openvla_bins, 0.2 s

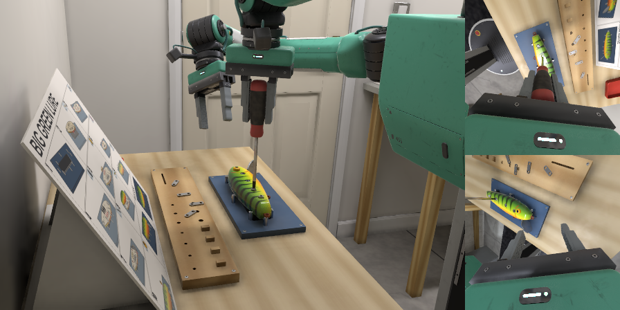R -40 -80 1027, 11 98 -15, -70 18 69, 70. L 44 -70 806, -3 94 34, -97 -10 20, 29. Base. Camera 387, 3 -94 -34

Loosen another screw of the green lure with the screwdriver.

128 128 128 128 128 128 161 128 127 128 125 187 149 43 128 128 128
